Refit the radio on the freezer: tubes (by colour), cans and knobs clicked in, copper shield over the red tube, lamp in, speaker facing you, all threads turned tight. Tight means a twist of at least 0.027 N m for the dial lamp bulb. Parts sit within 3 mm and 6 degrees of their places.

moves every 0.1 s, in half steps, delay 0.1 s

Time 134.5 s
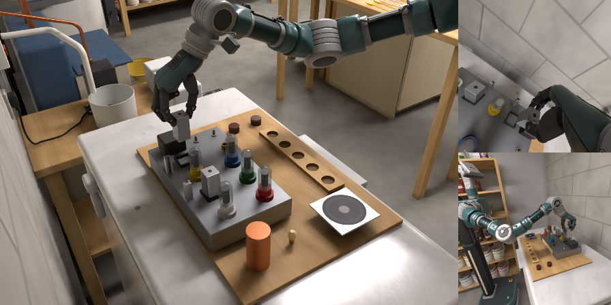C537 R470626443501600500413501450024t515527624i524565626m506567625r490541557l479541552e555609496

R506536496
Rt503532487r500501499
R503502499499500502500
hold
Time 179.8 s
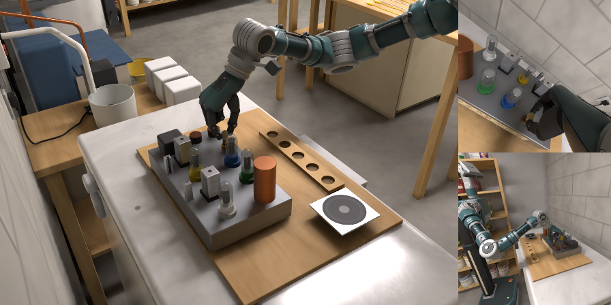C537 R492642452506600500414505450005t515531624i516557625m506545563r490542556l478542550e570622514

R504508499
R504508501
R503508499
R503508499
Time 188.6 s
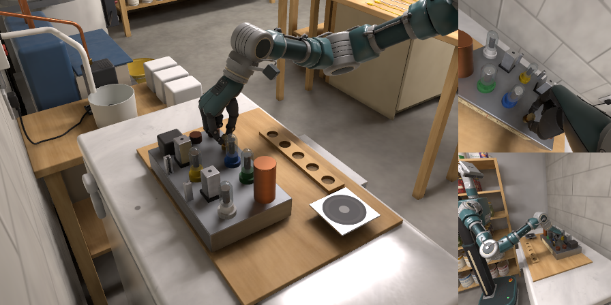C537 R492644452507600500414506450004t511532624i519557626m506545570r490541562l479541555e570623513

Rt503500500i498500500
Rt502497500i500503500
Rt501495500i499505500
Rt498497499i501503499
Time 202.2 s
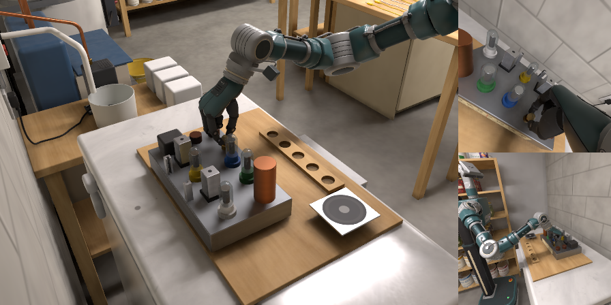C537 R492645453507600500414506450004t512532624i519557626m506545570r490541562l479541555e570623514

Rt503500500i498501500
Rt502497500i499503500
Rt501495500i499504500
Rt498497499i502503499
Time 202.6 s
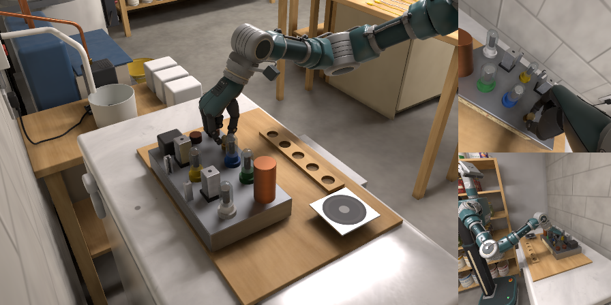C537 R492645453506600500414506450007t516530624i516559626m506545570r490541562l479541555e570623514

Rt492499499i507501499
Rt488504500i511497500
Rt488506500i511494500
Rt494507500i505493500
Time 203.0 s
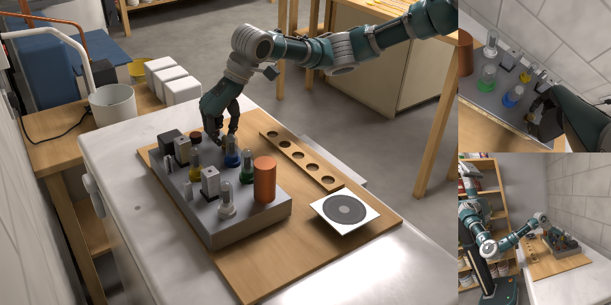C537 R492645453507600501414506450011t511528624i521561625m506545570r490541562l479541555e570623514

Rt502508500i499492499
Rt507510499i494490498
Rt508509499i494490497
Rt508505499i496493497
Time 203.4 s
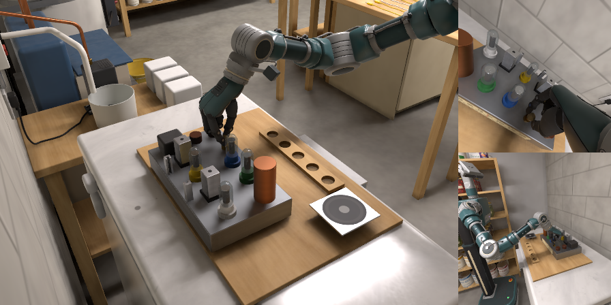C537 R492645453507600501414506450000t505536624i527553625m506545570r490541562l479541555e570623513

Ri496494497
Rt508505498
Rt509506498i496493497
Ri496493497
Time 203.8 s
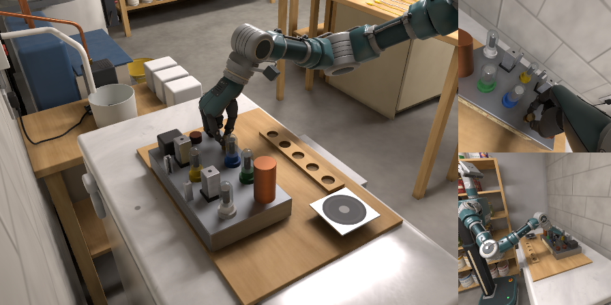C537 R492645452507600500414506450001t507534624i523555626m506545570r490541562l479541555e570623513

Rt509508497i496492496
Rt508509497i496492496
Rt508510497
Ri499491497
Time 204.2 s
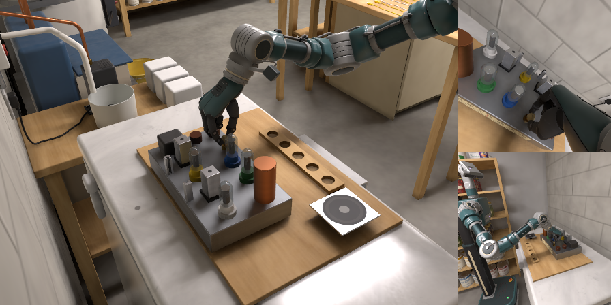C537 R492645453507600500414506450004t513532624i518557626m506545570r490541562l479541555e570623514

Rt502498499i499502500
Rt500495499i499505500
R503498497t499495500i501504500
Rt494498500i505502500
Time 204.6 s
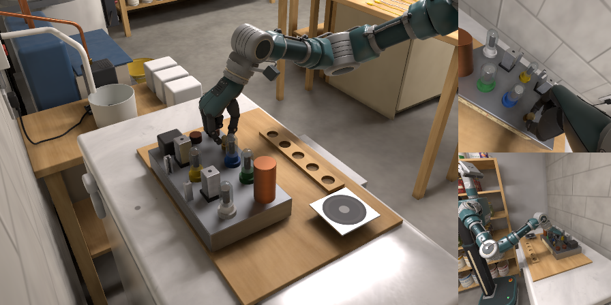C537 R492645453507600500414506450008t516530624i516560625m506545570r490541562l479541555e570623514

R503500499t489502500i510498500
Rt487506500i511495500
Rt492507500i508493500
Rt499508500i501493499
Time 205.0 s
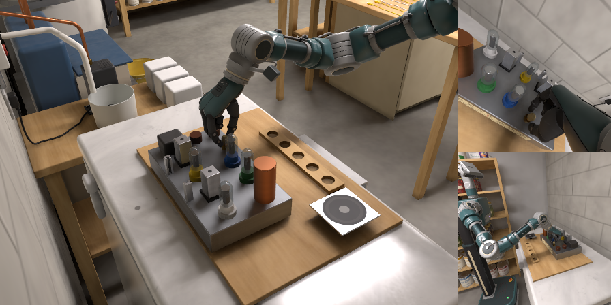C537 R492645452507600500414506450008t506529624i525560626m506545570r490541562l479541555e570623513

Rt506509499i496491498
Rt508510499i494490497
Rt508505499i496493498
Rt508505499
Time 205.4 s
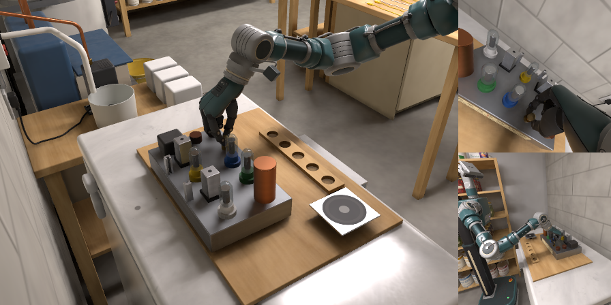C537 R492645452507600500414506450000t505537624i526553625m506545570r490541562l479541555e570623513

Rt508505499i496494497
Rt509505499
Rt509506498i495493497
Rt509507497
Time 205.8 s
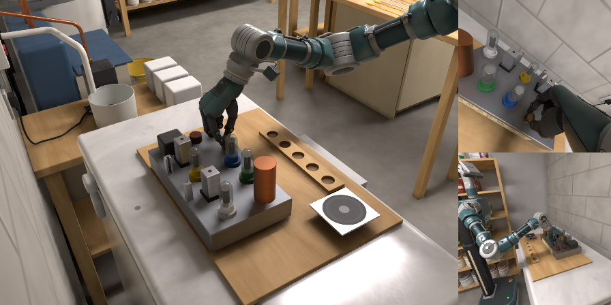C537 R492645452507600500414506450000t507535624i524554626m506545570r490541562l479541555e570623513

Rt509508497i495492497
Rt509509497
hold
Rt503499500i499501500
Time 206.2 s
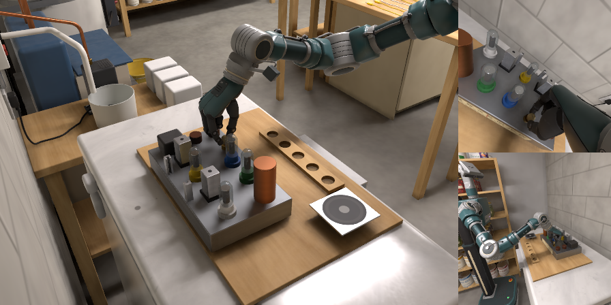C537 R492645452506600500414506450005t514531624i517557626m506545570r490541562l479541555e570623513

Rt501496500i500504500
Ri500505499
Rt496497499i503503499
Rt491500500i508500500
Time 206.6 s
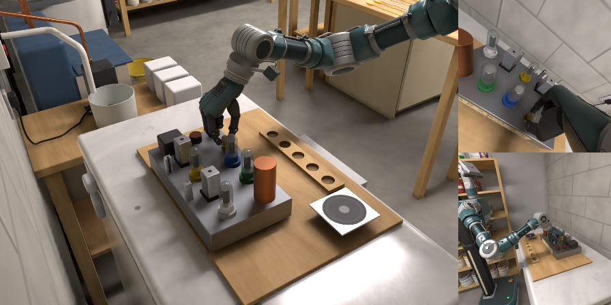C537 R493645453507600500414506450010t516528624i516560626m506545570r490541562l479541555e570623514

Rt487504500i511496501
Rt489506500i510494500
Rt496508499i504493499
Rt503509499i498491498
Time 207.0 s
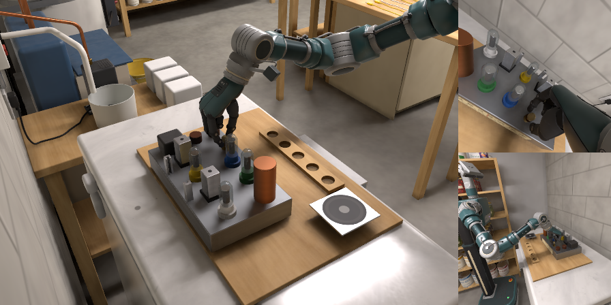C537 R492645452507600501414506450006t504530624i527558626m506545570r490541562l479541555e570623513

Rt507510499i494490497
Rt509506500
Ri496494498
Rt508505499
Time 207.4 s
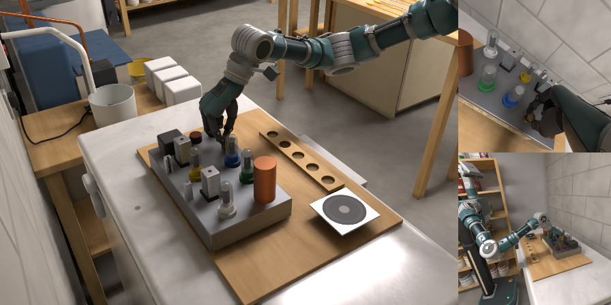C537 R492645452507600500414506450000t505536624i525553625m506545570r490541562l479541555e570623513

Rt508505498i496494497
R503500499t509506498i495493497
Rt509506498
Rt509508497i496492496
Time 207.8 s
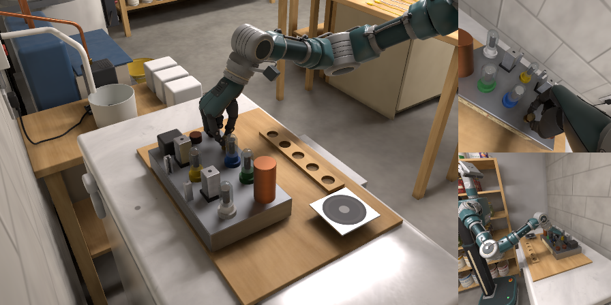C537 R492645452507600500414506450002t508534624i522555626m506545570r490541562l479541555e570623513

Rt509509497i497492497
hold
Rt503500500i498501500
Rt502497500i499503500
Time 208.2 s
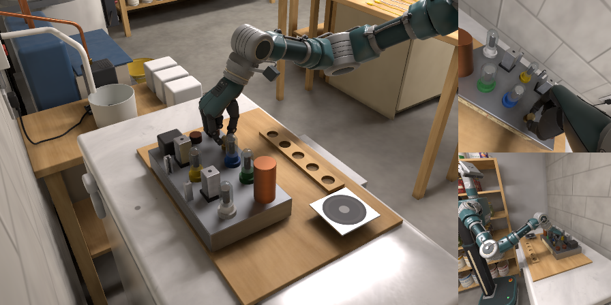C537 R492645453506600500414506450005t515531624i517557626m506545570r490541562l479541555e570623513

Rt501496500i499505500
Rt498497500i501503500
Rt493499500i506501500
Rt488503500i510497500
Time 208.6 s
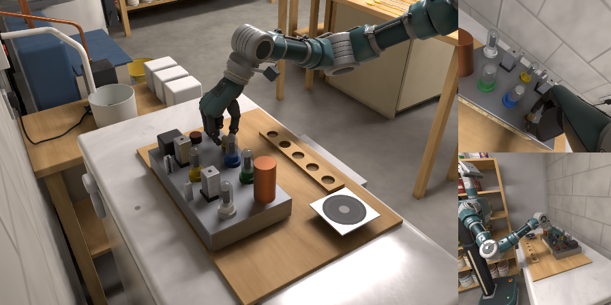C537 R492645452507600501414506450011t516528624i516562626m506545570r490541562l479541555e570623513

Rt488506500i511494500
Rt493507499i507493499
Rt500508499i500492498
Rt506509499i495491498
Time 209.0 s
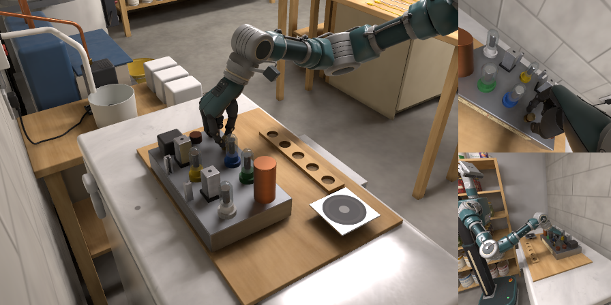C537 R492645452507600501414506450003t503532624i528556626m506545570r490541562l479541555e570623513

Rt508509499i494490498
Rt508505499i496494498
Rt509505499
Ri496494497
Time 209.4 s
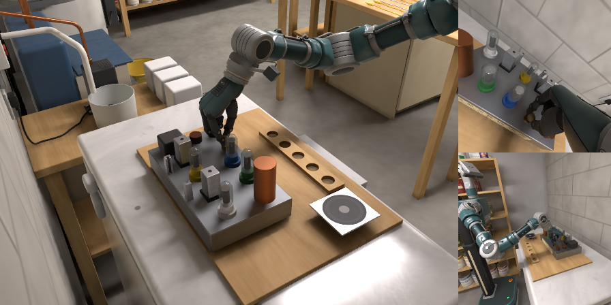C537 R492645452507600500414506450000t505536624i525553626m506545570r490541562l479541555e570623513

Rt509506498i496494497
Rt509506498i495493497
Rt509508497
Rt509509497i496492496
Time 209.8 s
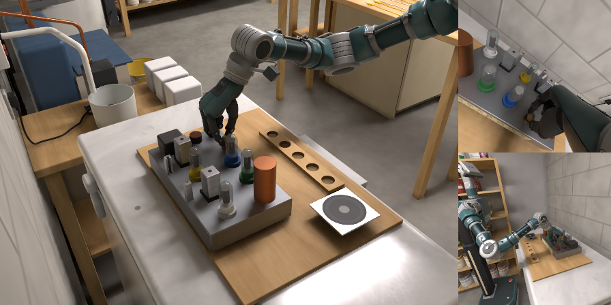C537 R492645452507600500414506450002t509533624i521556626m506545570r490541562l479541555e570623513

hold
Rt508510497i499491497
Rt505498500i499502500
Rt505495500i499505500
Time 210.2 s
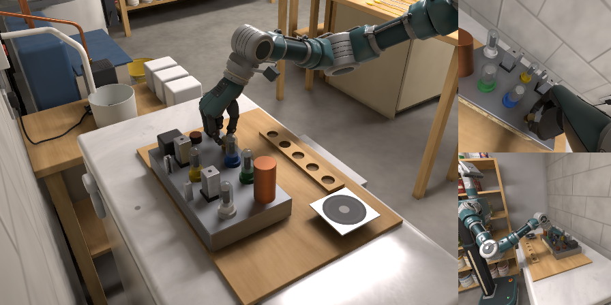C537 R492645452507600500414506450004t512532624i516557625m506545570r490541562l479541555e570623513

Rt502495500
R503500499t496498500i504502500
Rt490501500i509499500
Rt487505500i511495500
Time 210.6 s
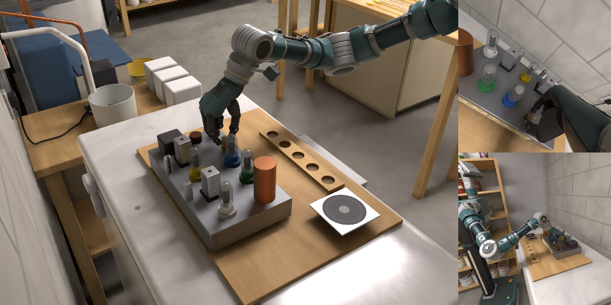C537 R492645453507600500414506450011t516527624i516561625m506545570r490541562l479541555e570623514

Rt491507500i509494500
Rt497508499i503493499
Rt504509499i497491498
Rt508510499i494490497
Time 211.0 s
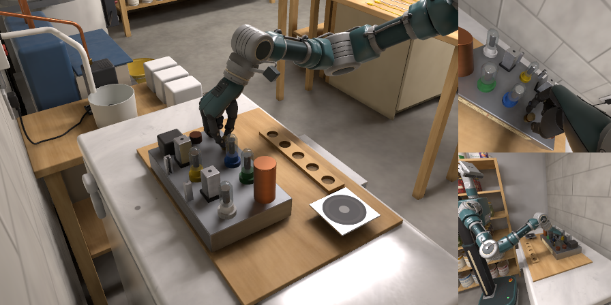C537 R492645453507600501414506450002t503533624i528555625m506545570r490541562l479541555e570623513

Rt508505500i495493498
Rt508504500
Rt508504499i496494498
Rt509505498i496494497
Rt510505498i495494497
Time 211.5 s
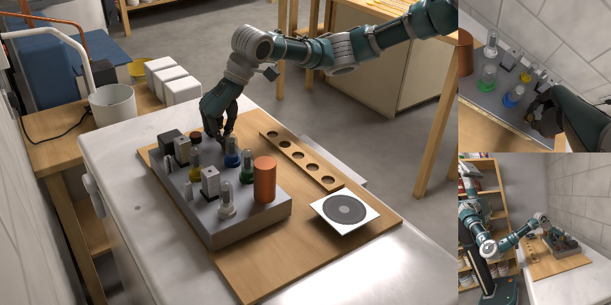C537 R492645452507600500414506450000t505536624i525553626m506545570r490541562l479541555e570623513

Rt511506498
Rt512506498i496493497
Ri497492497
Rt511507498
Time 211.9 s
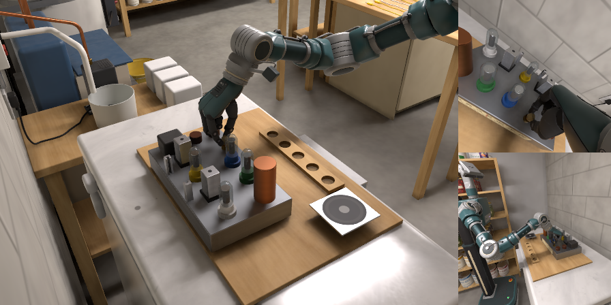C537 R492646453506600500414506450001t508535623i519556626m506545570r490541562l479541555e570623514

Rt507505499
Rt507500500i500498499
Rt506493501i499504500
Rt506492501i499506500
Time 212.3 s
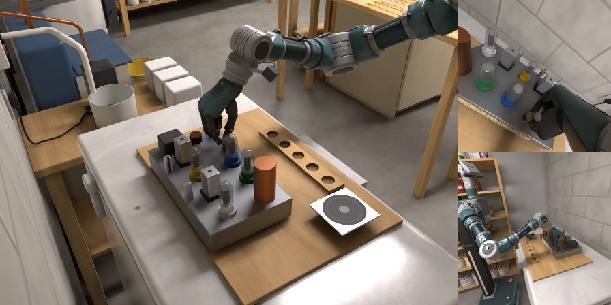C537 R492646453506600501414506450001t510535623i516557626m506545570r490541562l479541555e570623514

hold
Ri500502500
Rt500499500
Rt499499500i501500500
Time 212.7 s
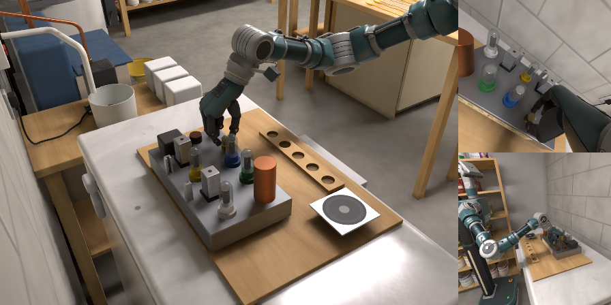C537 R493645452507600501414506450011t516527624i515562626m507545570r490541562l479541555e570623513

Rt500501500i500501500m500500501
Ri499503500m500499504r500500502l500499502
Rt500502501l500498503
R503496499m500499503r500500502
R503480499r500500502l500500502
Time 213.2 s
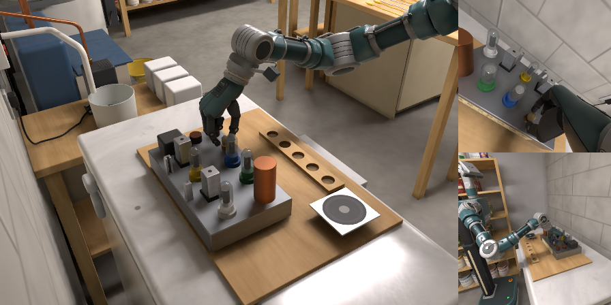C537 R492645452507600500414506450011t515528624i515564626m507544573r490541564l479540557e570623513

R504460499499500502500
R508432496501500504500r500499501
R511416493501500504500r500499501
R520412485500500506500
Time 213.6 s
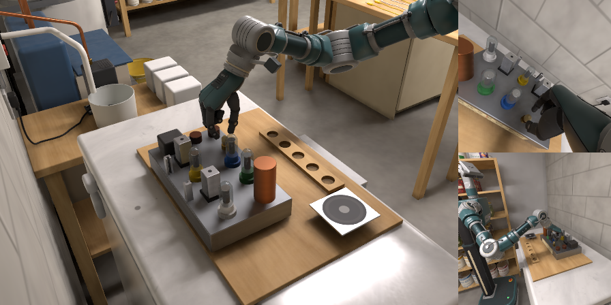C537 R493639452505600500414505450011t515529625i515565626m507544574r490541565l478539559e569621514

R530422479500500506500
R539444473500500506500
R539468471499500504500
R528488478499500502500
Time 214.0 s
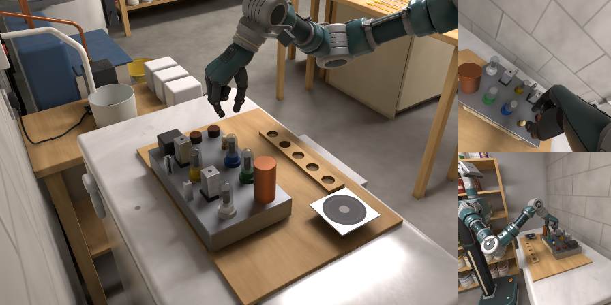C537 R497623449501600501414501450011t515529625i515565626m507544574r490540566l478539559e566617513

hold
hold
hold
hold
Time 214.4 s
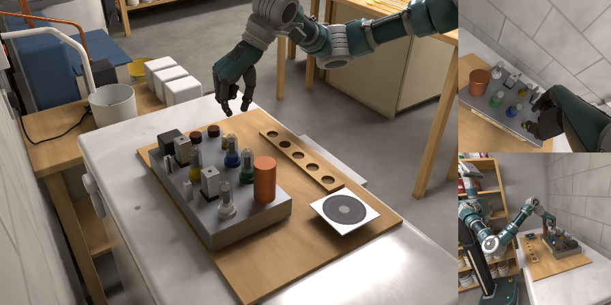C537 R500622446500600500413500450011t515529625i515565626m507544574r490540566l478539559e566617512

hold
Rt499497501i500505501m499500503
Rt499485502i500511502m499501517
Rt500475501i502528501m498520540
Rt500465498i507532499m498552546
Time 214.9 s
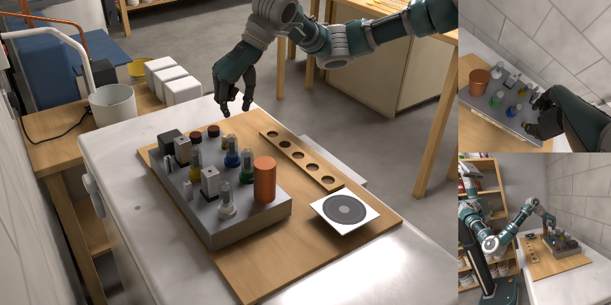C537 R500622446500600500414500450023t515520626i515573627m506543586r490540566l478539559e566617512

Rt501473497i506522498m500554532
Ri506513497m502541510
Rt500494498i503507498m502519500
hold
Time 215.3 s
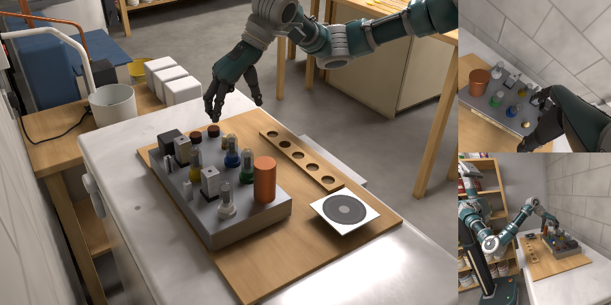C537 R500622446500600500414500450096t516489624i522602625m506601626r490540566l478539559e566617512

hold
hold
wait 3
R504494495504500493500t500511501i500495501m500495499
R506490489510500482500t500517501i500489501m500489499
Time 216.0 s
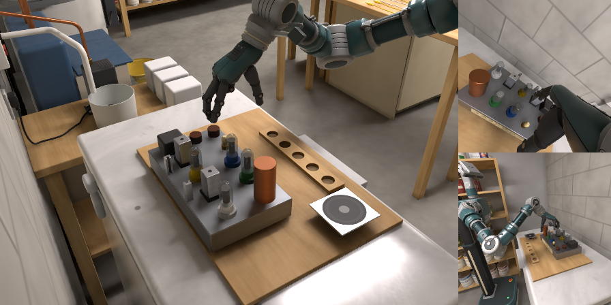C537 R500622446500600500413500450096t515488623i523606624m506606626r490540566l478539559e566617512

R513486473515500473500t500516501i500488501m500489500
R524484453519500468500t500514500i500489500m500487500
R542480432522500465500t500514500i500489500m500488500e451446433
R553478417522500465500t500513500i500489500m500488500e452430435
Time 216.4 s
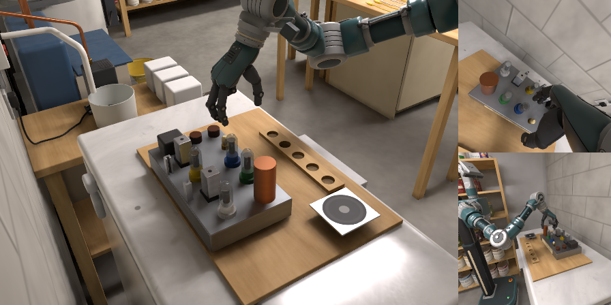C537 R504619441519598511416522451067t515508624i523590626m506591625r490540566l478539559e559612503

R563480407520500467500t500512500i500489500m500488500e458426437
R568484403517500468500t500510500i500489500m500488500e465430434
R565488406516500470500t500508500i500488500m500488500e470428431
R558492414519500468500t500508500i500488500m500488500e478430427
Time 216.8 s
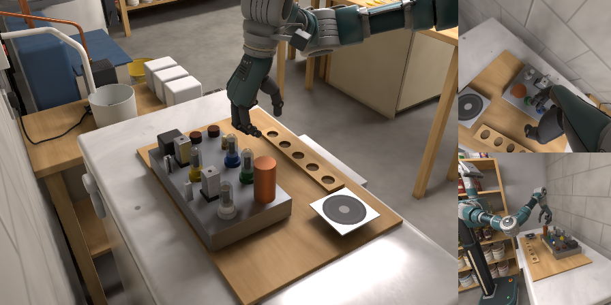C537 R517616423541588524424547456038t515523624i523576626m506575625r490540566l478539559e550598490

R551502424520500467500t500499500i500498500m500499500e484440421
R546512431520500465500t501505499i500497499m500497499r500500498l501500499e492452417
R539520439520500465500t500502500i500496500m500496500r500501500l501500500e498462417
R538528443520500465500t500501500i500497500m500498500r500501500e505466417
